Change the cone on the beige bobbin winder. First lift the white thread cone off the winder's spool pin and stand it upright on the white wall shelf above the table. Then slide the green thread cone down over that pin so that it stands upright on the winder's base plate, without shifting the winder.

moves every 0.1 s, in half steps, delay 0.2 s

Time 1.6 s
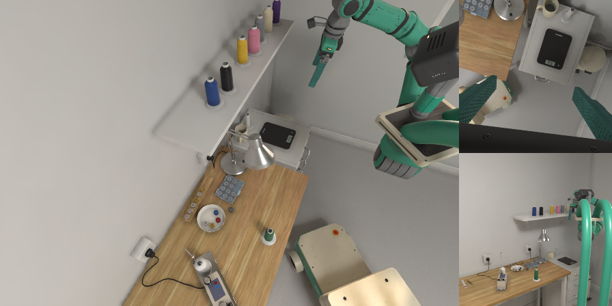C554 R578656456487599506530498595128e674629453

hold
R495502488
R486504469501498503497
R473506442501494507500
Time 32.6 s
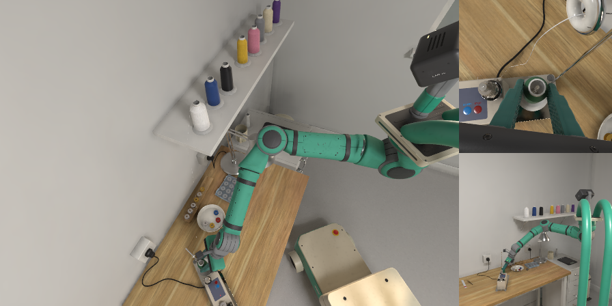C554 R450774298453587487474500597052e527667381

R504492502
R511476505
R522454509
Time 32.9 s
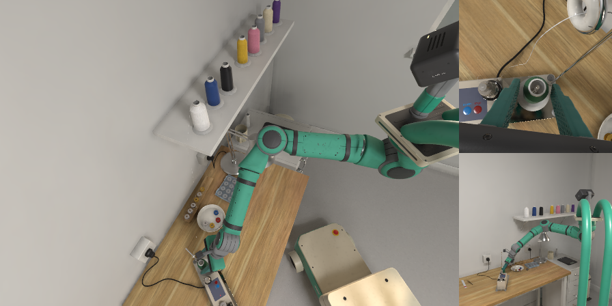C554 R450774298453587487474500597052e527667382

R535436510e512444526
R546418511501500498516e516428530
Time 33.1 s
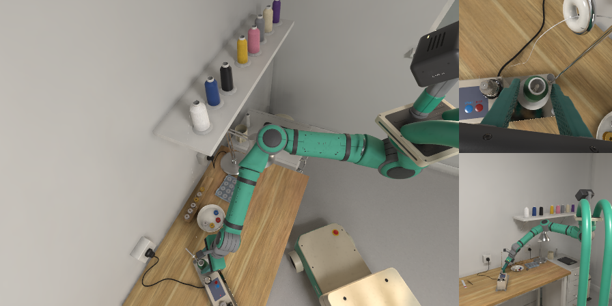C554 R452771298453587487474500597052e528664384

R551404514e523418536
R553404515501500498527e527420536
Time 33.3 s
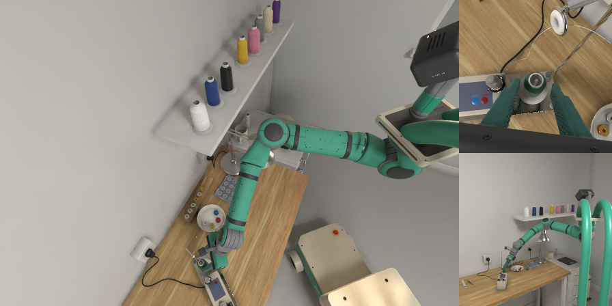C554 R456763299453587487474500597052e529656387

R548414512e526436533
R538432510500500500506e520462532
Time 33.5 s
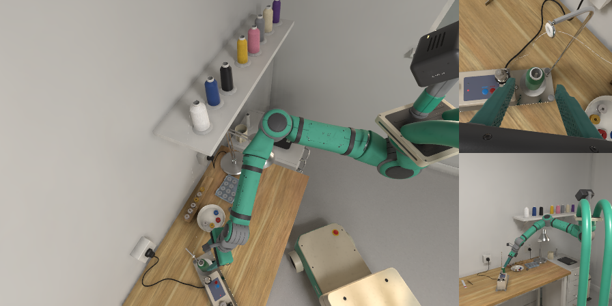C554 R461753301453587487474500597082e532648391

R525454508e513488529
R513474504e506502521
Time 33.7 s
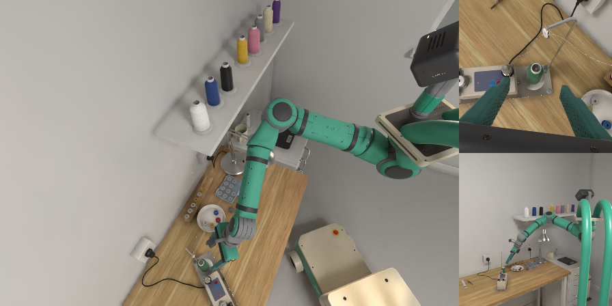C554 R466744302453587487474500597090e535643394

R506490501
R500496500
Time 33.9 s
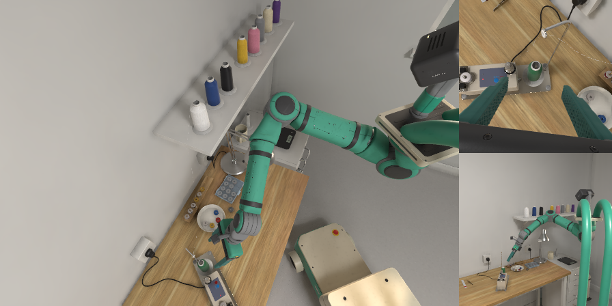C554 R469740303452587487474500597090e535643397

hold
hold
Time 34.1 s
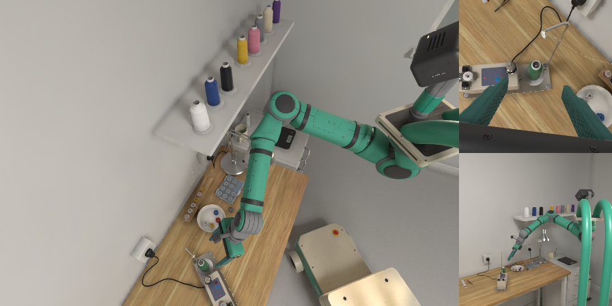C554 R469739303453587487474500597090e535643397

hold
hold
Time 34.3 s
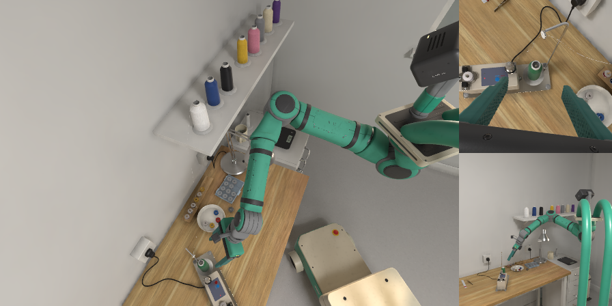C554 R469739303453587487474500597090e535643397

hold
hold
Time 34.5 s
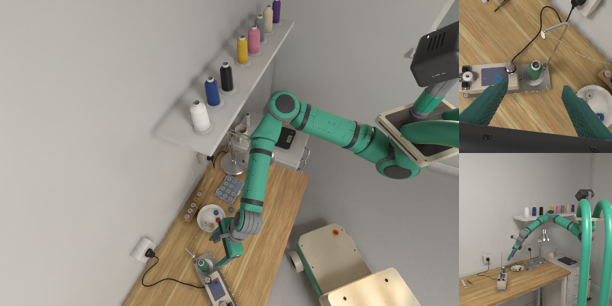C554 R469739303453587487474500597090e535643397

hold
hold
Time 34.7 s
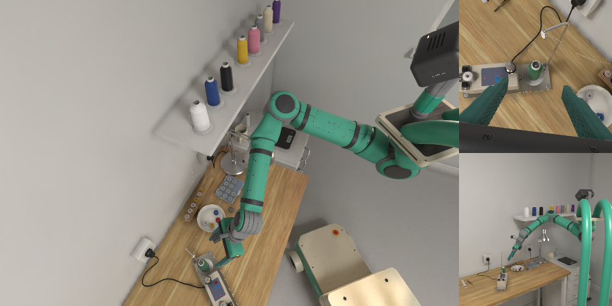C554 R469739303453587487474500597090e535643397

hold
hold
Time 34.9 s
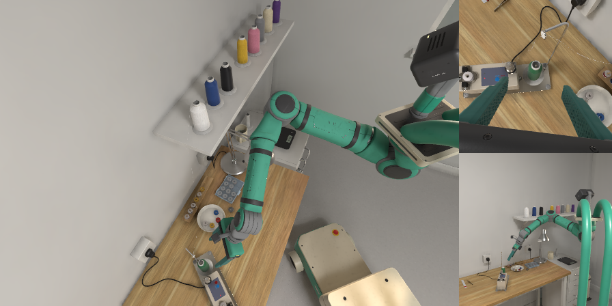C554 R469739303453587487474500597090e535643397

done
